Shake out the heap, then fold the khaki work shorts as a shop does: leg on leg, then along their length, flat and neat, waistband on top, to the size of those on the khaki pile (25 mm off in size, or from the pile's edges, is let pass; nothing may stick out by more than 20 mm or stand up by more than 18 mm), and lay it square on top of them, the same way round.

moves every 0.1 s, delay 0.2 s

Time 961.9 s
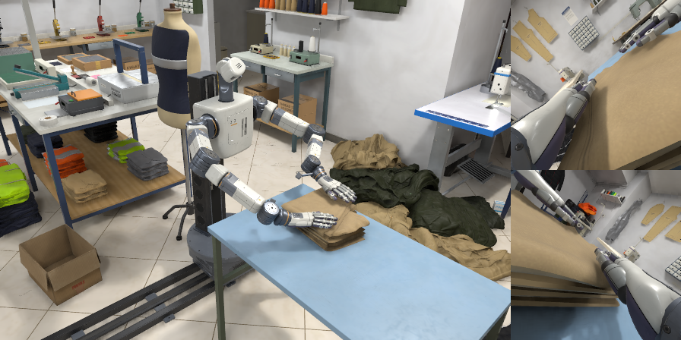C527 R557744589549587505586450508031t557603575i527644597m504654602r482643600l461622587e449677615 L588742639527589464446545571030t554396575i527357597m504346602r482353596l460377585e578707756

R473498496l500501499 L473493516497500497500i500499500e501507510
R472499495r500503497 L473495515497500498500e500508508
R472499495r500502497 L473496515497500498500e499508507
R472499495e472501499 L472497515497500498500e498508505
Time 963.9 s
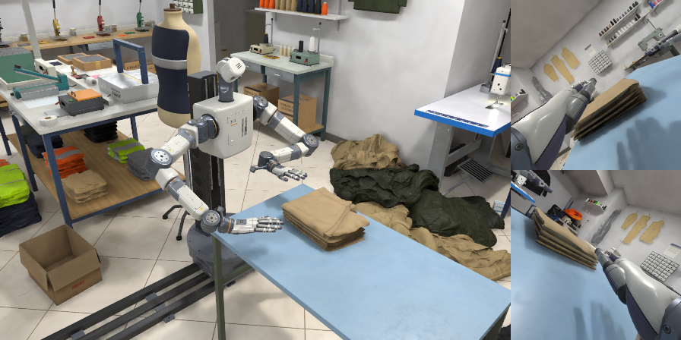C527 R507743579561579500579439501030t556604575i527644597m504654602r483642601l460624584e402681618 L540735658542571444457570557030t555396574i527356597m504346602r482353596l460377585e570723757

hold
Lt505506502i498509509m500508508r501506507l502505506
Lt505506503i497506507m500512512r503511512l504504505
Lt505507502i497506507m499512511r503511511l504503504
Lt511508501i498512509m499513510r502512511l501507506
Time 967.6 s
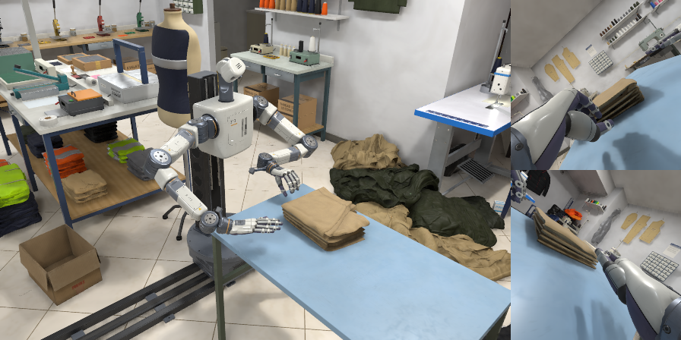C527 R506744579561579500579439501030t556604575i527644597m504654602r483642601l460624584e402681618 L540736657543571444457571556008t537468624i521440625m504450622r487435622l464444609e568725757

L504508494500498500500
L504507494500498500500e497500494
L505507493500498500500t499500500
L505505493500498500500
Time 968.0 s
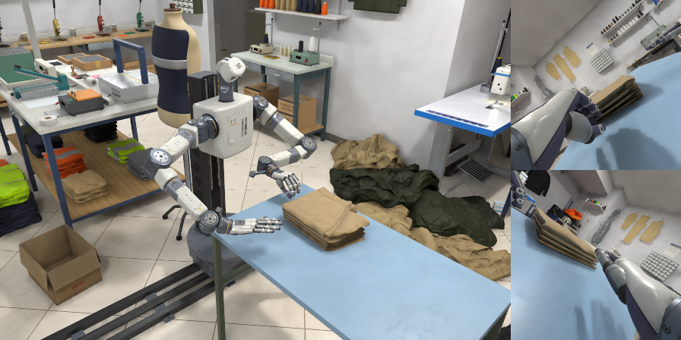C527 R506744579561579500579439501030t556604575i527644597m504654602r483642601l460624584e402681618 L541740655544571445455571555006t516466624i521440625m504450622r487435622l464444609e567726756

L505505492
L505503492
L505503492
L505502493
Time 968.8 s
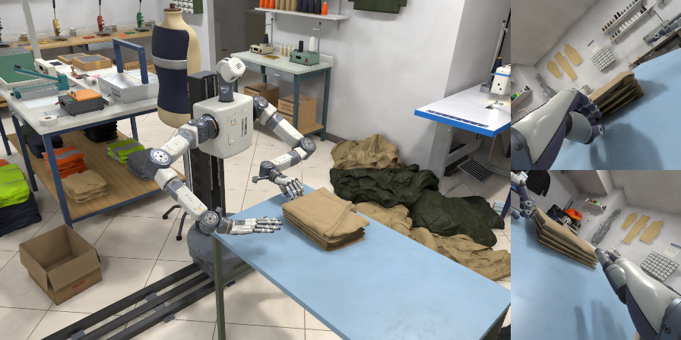C527 R506744579561579500579439501030t556604575i527644597m504654602r483642601l460624584e401681618 L545743650546571446454571554006t515466624i521440625m504450622r487435622l464444609e566726753

hold
hold
hold
L502500498
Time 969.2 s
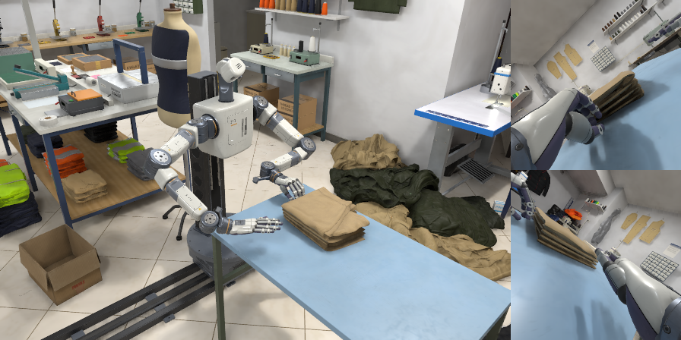C527 R506744579561579500579439501030t556604575i527644597m504654602r483642601l460624584e401681618 L545743649545571446454571554006t515466624i521440625m504450622r487435622l464444609e566726753

L504500495
L506499492
L508499491500501500500e502493496
L510500488
L513500487500502499500
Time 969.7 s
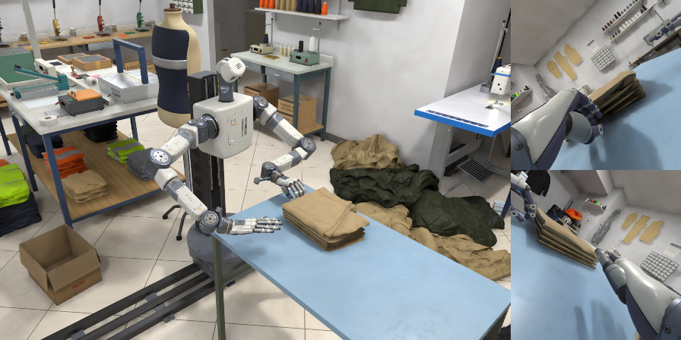C527 R506744579561579500579439501030t556604575i527644597m504654602r483642601l460624584e401681618 L547743647545571446454571554006t515466624i521440625m504450622r487435622l464444609e566726753

L515501484i501499501r501497500
L516501484500502500500r501494500
L516501483i501498502r501492501
L515501483500502500500i501496502r500491501e503492494
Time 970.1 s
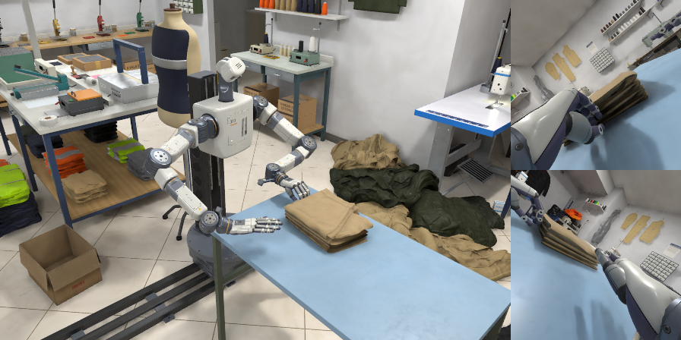C527 R506744579561579500579439501030t556604575i527644597m504654602r483642601l460624584e402681618 L551743643545570445455571554005t515466624i521442625m504450622r487437621l464444609e567723752

L515501483r499491502
L515501483500502500500i500496500r498493503
L514500483i499496500r497499502
L514500484501502500500i498495500r497503502
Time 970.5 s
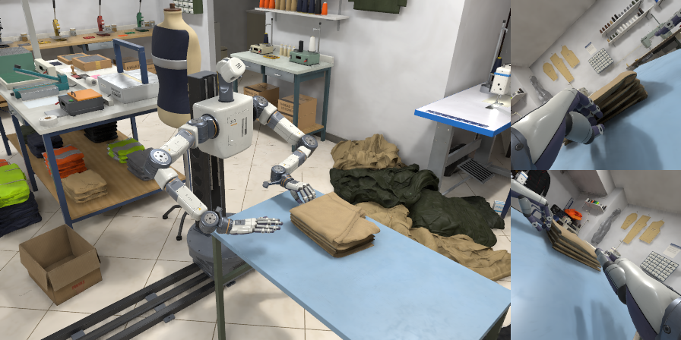C527 R506744579561579500579439501030t556604575i527644597m504654602r483642601l460624584e402681618 L557743636544570444456571555006t515466624i522439627m504450622r488431621l464444609e567721750

L514501483i498499499r499507500
L515501483500502500500i499501498r501508499e500492493
L515502483i500503499r503507497
L514502483500502500500i501503500r502500498
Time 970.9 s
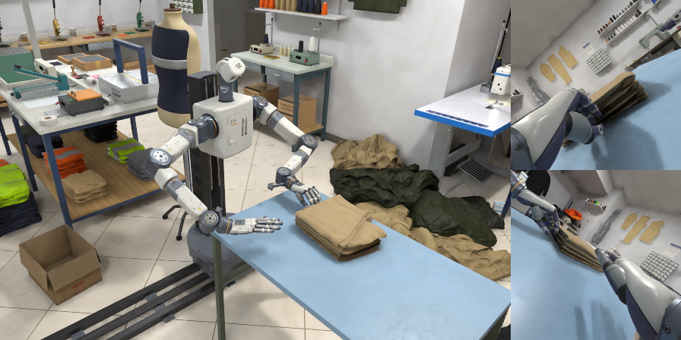C527 R506744579561579500579439501030t556604575i527644597m504654602r483642601l460624584e401681618 L562743630543571443458571556007t515466624i520439625m504450622r486436623l464444609e567719747

L513503485i502503501r501496499
L511503487i502502501r500495501
L509503490i502500501r499491502
L507504491i501496502r498488503
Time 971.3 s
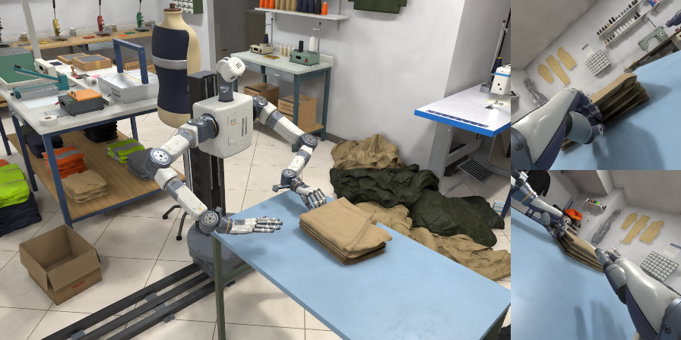C527 R506744579561579500579439501030t556604575i527644597m504654602r483642601l460624584e402681618 L566742625541570442459571557004t515466624i521444624m504450622r488440620l464444609e567717744

L505504494501501500500i500491503r498486503
Li498487503r498487503
Li497489501r499492502
Li497493500r500500501
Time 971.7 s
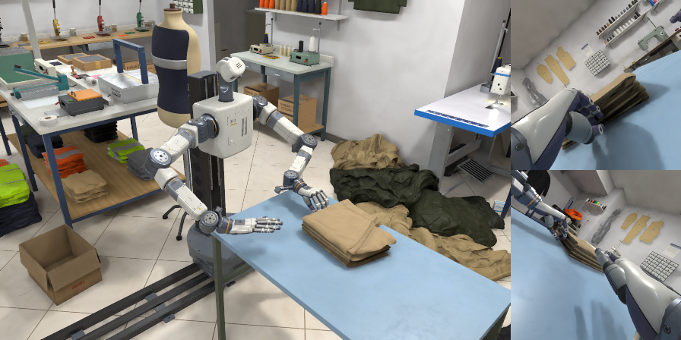C527 R506744579561579500579439501030t556604575i527644597m504654602r483642601l460624584e402681618 L568742622541570442459571557006t515466624i522440626m504450622r487430622l464444609e566716743

Li498498499r501502500
hold
L501501499500500501500i499500499r500500501
L502500498499500502500i499499499r500500501
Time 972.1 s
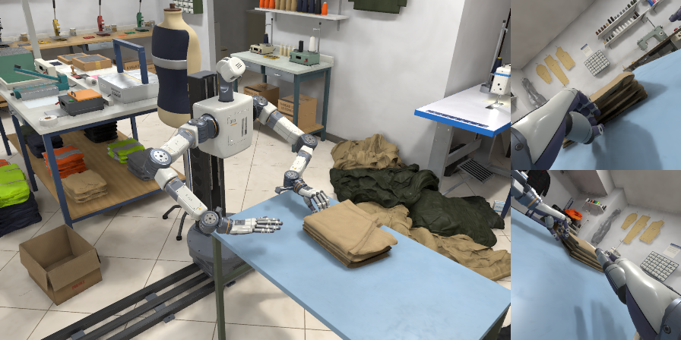C527 R506744579561579500579439501030t556604575i527644597m504654602r483642601l460624584e402681618 L569743622541570442459571558010t515466624i519433626m504450622r487428623l464444609e566716743

L505500495498501503500
L508501493497502505500i499499500r500499500
L511502490496502506500e501498499
L513502489495502508500
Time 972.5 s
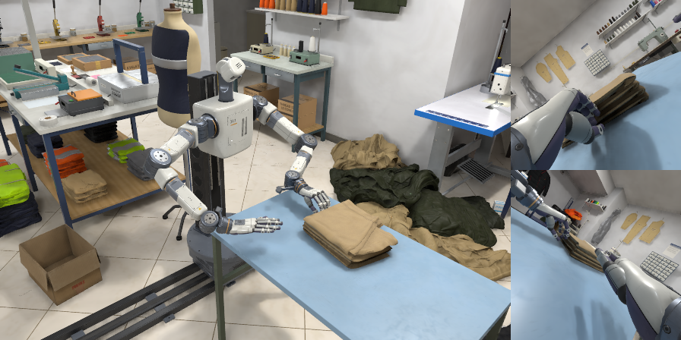C527 R506744579561579500579439501030t556604575i527644597m504654602r483642601l460624584e402681618 L569742621540570441458571557009t515466624i518434625m504450622r487431624l464444609e566716743

L514502487496503507500
L514502486497503506500
L514501485498503504500
L514502485499502502500i499499499
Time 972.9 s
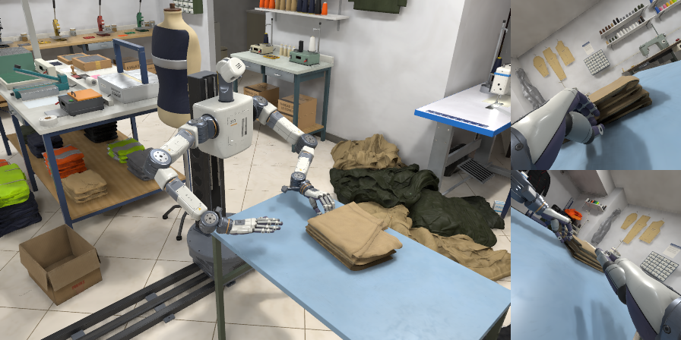C527 R506744579561579500579439501030t556604575i527644597m504654602r483642601l460624584e401681618 L573743617531570436454570554009t515466624i517434625m504450622r487431623l464444609e566716742

L513502485500502501500
L513502485500502500500i498499499m501498502
L513502485500503500500i499499500m501497502
L513502485500503500500m501496503e494492487
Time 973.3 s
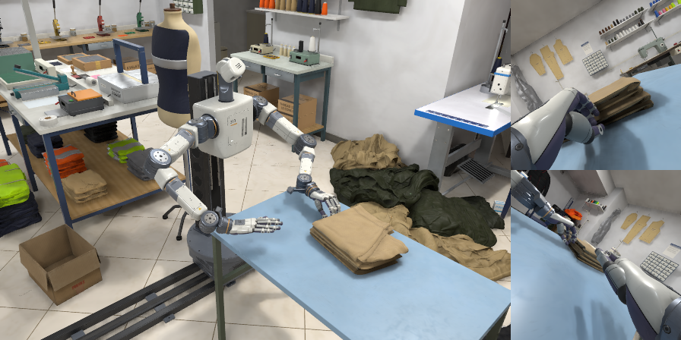C527 R506744579561579500579439501030t556604575i527644597m504654602r483642601l460624584e401681618 L578742612528570434453570554009t515466624i517433624m504451621r487431623l464444609e564715739

L512502486m500494504
L510502487500502500500m500493504
L508502489m499492504
L507502491m498492504
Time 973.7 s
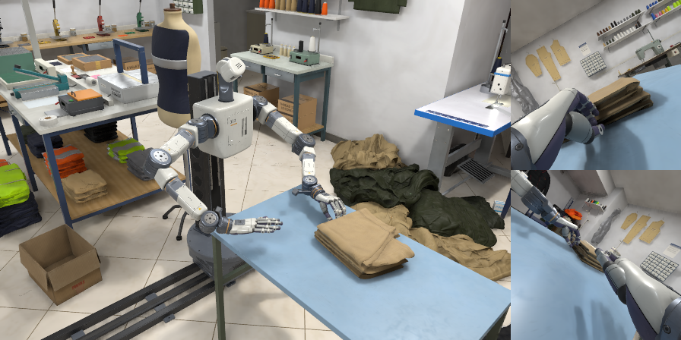C527 R506744579561579500579439501030t556604575i527644597m504654602r483642601l460624584e402681618 L582742607526570433455570556009t515466624i516432624m505451622r487430623l464444609e562713735

L505502494m497492503r500500501
hold
Lm499494502
Lm501495502
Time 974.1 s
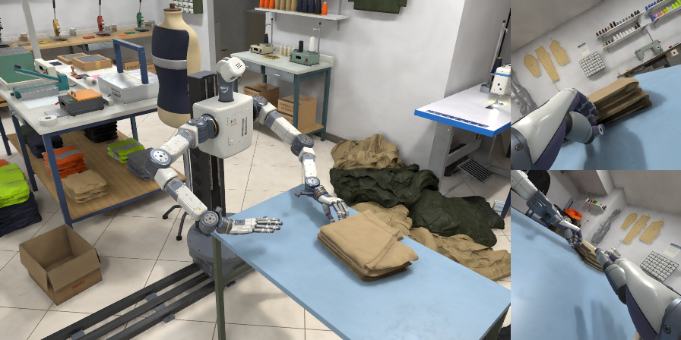C527 R506744579561579500579439501030t556604575i527644597m504654602r483642601l460624584e402681618 L584742604525569433456570556011t515466624i516432624m503449622r487429624l464444609e560712732

Lm502496502
L501502499t500496500i504504501r500497498l500506497
Li504506501m500496503r500512498
Li504507501m498496503
Li502507500l498504499
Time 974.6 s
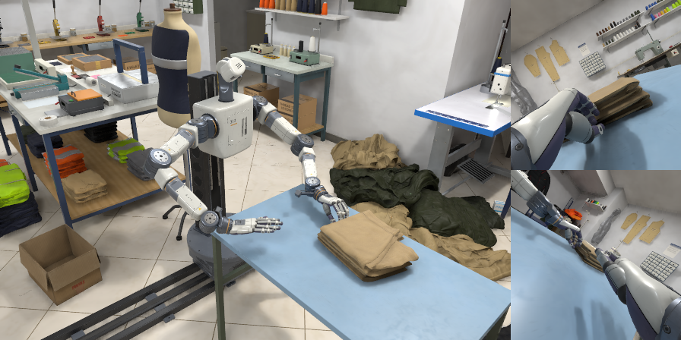C527 R506744579561579500579439501030t556604575i527644597m504654602r483642601l460624584e402681618 L585742604525569433456570556008t515464624i518434625m505448622r487429623l466446608e560712732

L500503499501501501500i501507500m498497502
Li500508499m498498500
Li500507499
L500505500i500510497m499499498
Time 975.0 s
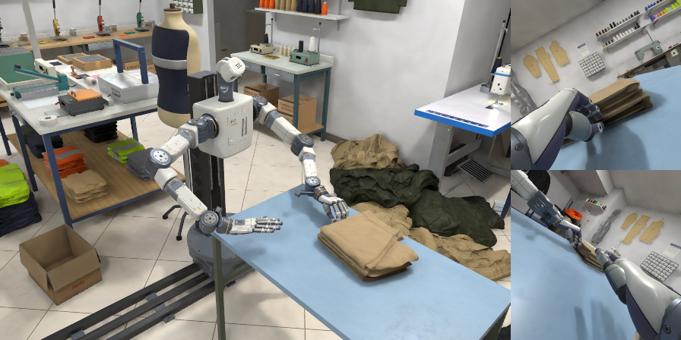C527 R506744579561579500579439501030t556604575i527644597m504654602r483642601l460624584e402681618 L584742604525569432456570556003t515462624i521441626m503448623r486433624l467447607e560712731

Li500510496m500501498r501506498
Lm501501499
Li499508497m501501501
Lr500504499
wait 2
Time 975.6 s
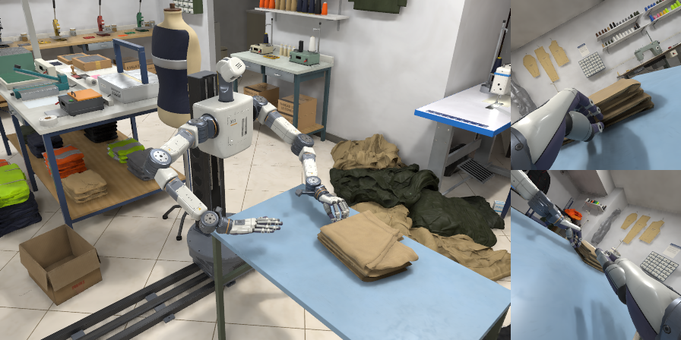C527 R506744579561579500579439501030t556604575i527644597m504654602r483642601l460624584e402681618 L585741603525569432456570556000t515462624i522445625m503448621r487437624l468447607e560711731

L500506501
L501506501 B500500499
L502506502i499507497r501505499
L504505502500499501500 B500500497
L505505503 B499500496
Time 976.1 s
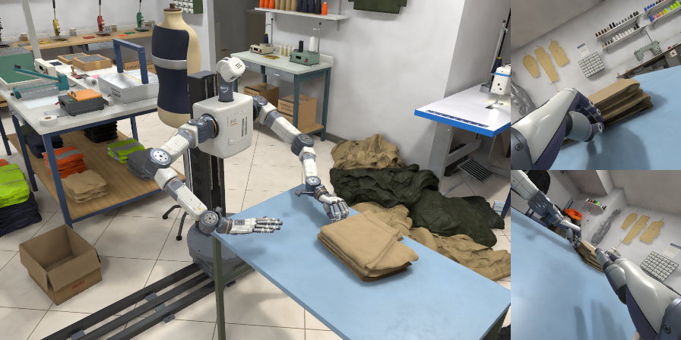C527 R506744579561579500579439501030t556604575i527644597m504654602r483642601l460624584e401681618 L585742604525569432457570556000t515462624i521451623m503448622r486436624l468447607e560711731

L505505504501499501500 B499500495
L505505505501499501500 B500500495
L507505506 B501500494
L508505507500498501500 B500499493
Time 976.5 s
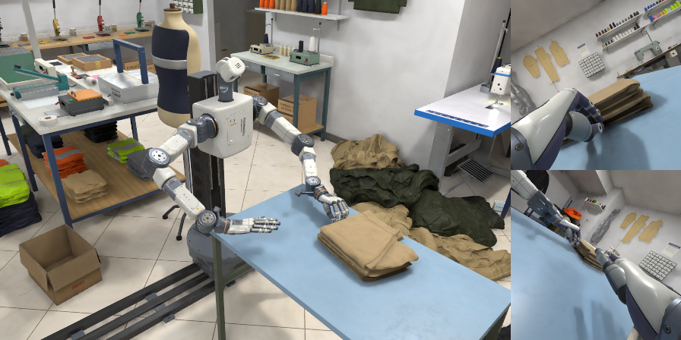C527 R503743578561579499579439500030t556604575i527644597m504654602r483642601l460624584e400681619 L584742604525569432457570556000t515463625i521452623m503448622r487435624l468447607e560712732

L510505508 B500499492
L510505509501498501500 B500500491
L511505509501498501500 B500500490
L512506511500498501500e508500509 B500500489
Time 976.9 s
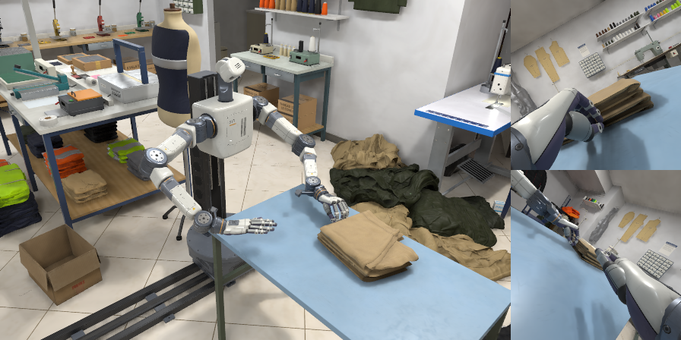C527 R500743577561579498579439498030t556604575i527644597m504654602r483642601l460624584e397681620 L585742604525569432457571556000t515463625i521452623m503448622r487436624l468447607e562712731

L513506512500497501500 B500500488
L514505513 B500500487
L515505513501497501500 B500499487
L516505514501497501500 B500499486
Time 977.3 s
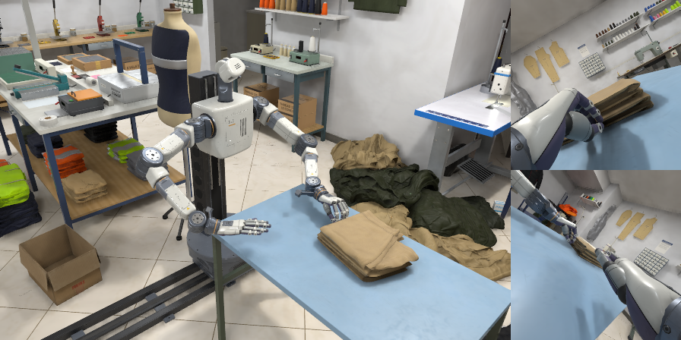C527 R494744576561579496579439495030t556604575i527644597m504654602r483642601l460624584e393681622 L585742604525569432457571556000t515463625i521452623m503448622r487436624l468447607e564712732

L516505515501497501500 B500499486
L517505516500497502500 B500500485
L518505516500497502500 B500500484
L519506518500496501500e511499515 B500500482
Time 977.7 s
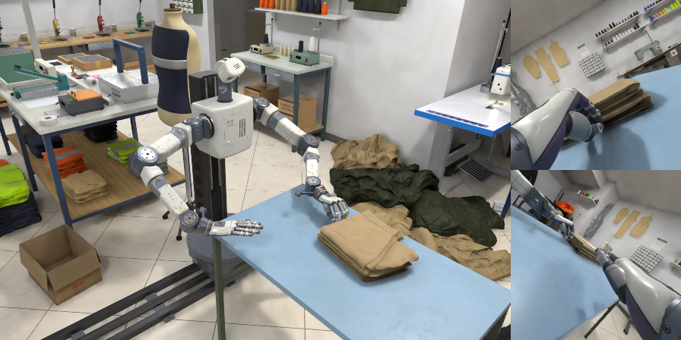C527 R486744574561579493578439492030t556604575i527644597m504654602r483642601l460624584e388681624 L585742603525569432457571556000t515463625i521452623m503448622r487436624l468447607e567712731

L520506518501496501500e511499515 B500499482
L520506519501496501500e511500516 B500499482
L521505519501496501500e510503517 B500499481
L522506520501496501500e511501518 B500500480
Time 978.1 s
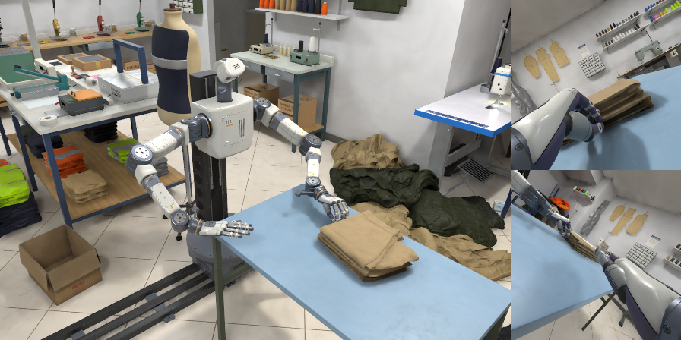C527 R477744572561579490578439488030t556604575i527644597m504654602r483642601l460624584e381681627 L585742603525569432457571556000t515463625i521452623m503448622r487436624l468447607e570712731

L523505521500496501500e512501518 B500500480
L523505522500496501500 B500499479
L525505523501495501500 B500499479
L525505523501495501500 B500499478
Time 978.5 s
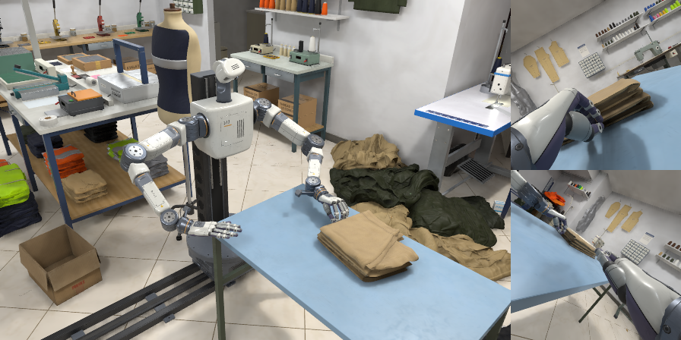C527 R467744571560579487577439484030t556604575i527644597m504654602r483642601l460624584e374681632 L585742603525569432457571556000t515463625i521452623m503448622r487436624l468447607e573712731

L525505523501495501500 B500499478
L526506524500495501500e512499521 B500499477
L526506525500495501500 B500499476
L527505526501495502500 B500500476
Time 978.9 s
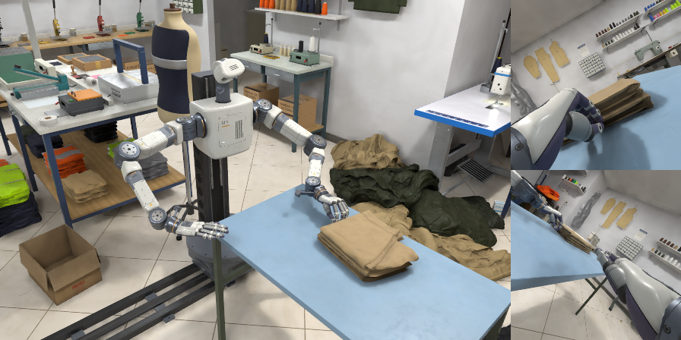C527 R455744570559579483576439479030t556604575i527644597m504654602r483642601l460624584e366681637 L584742603525569432457571556000t515463625i521452623m503448622r487436624l468447607e576713730

L527505526501495502500 B500500476
L528505526501495501500 B500499475
L529506527501495501500e512498523 B500499475
L529506527501494501500e512497523 B500499475
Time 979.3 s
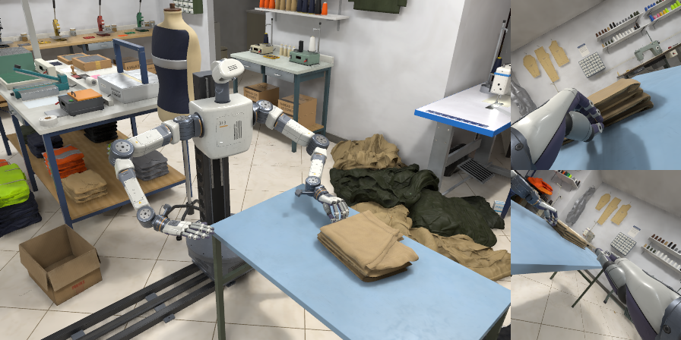C527 R442744571558579479574439474030t556604575i527644597m504654602r483642601l460624584e359681643 L584742603525569432456570556000t515463625i521452623m503448622r487436624l468447607e579712730

L528505527500494501500e511497523 B500499475
L529506528500494501500e511498525 B500499474
L529505527501495501500 B500499474
L529505528501495501500 B500499474
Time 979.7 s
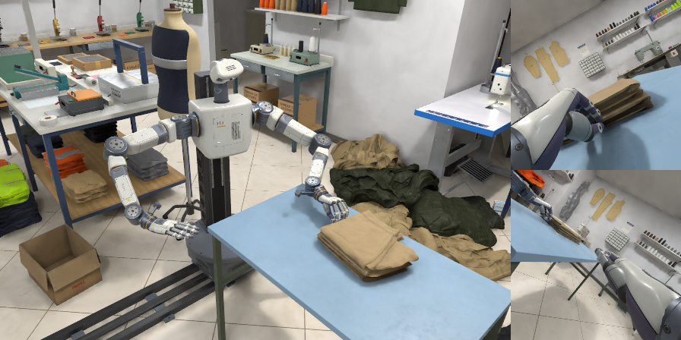C527 R428744572556579475572439468030t556604575i527644597m504654602r483642601l460624584e350681650 L584742603525569432457571556000t515463625i521452623m503448622r487436624l468447607e582711729

L529505528501494501500 B501499474
L529506528501494501500 B501499474
L530505528501494501500e511494524 B500499474
L530506529501494501500e511493525 B500499473
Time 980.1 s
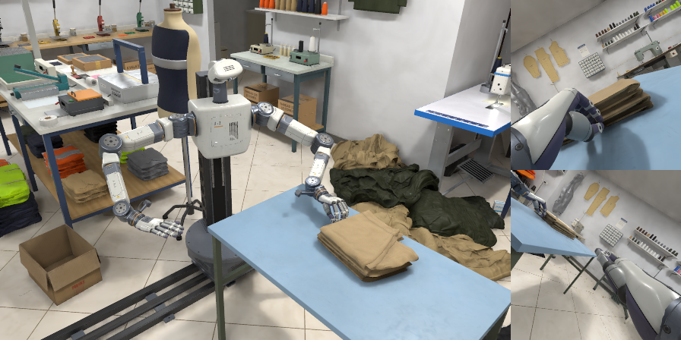C527 R414744573554579470570438463030t556604575i527644597m504654602r483642601l460624584e343681657 L584742603525569432457571556000t515463625i521452623m503448622r487436624l468447607e584710728

L530505528500494501500e511492526 B500500474
L530505528500494501500 B500500474
L530505529501495501500 B500499474
L530505529501494501500 B501499473
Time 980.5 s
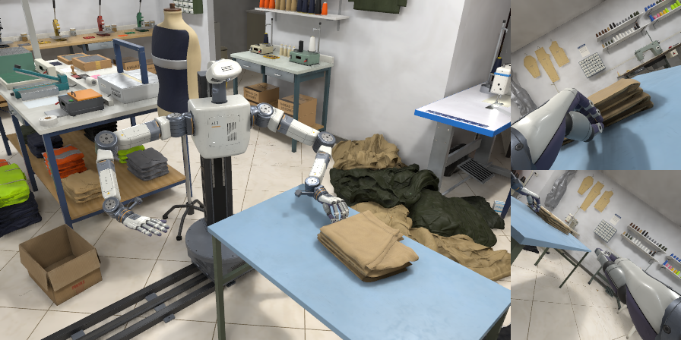C527 R400744577552579466566438458030t556604575i527644597m504654602r483642601l460624584e335681666 L584742603525569432457571556000t515463625i521452623m503448622r487436624l468447607e586707727

L529505529501494501500 B501499474
L529505527501494501500 B500499474
L529506528501495501500 B500499474
L529505528501494502500 B500500474
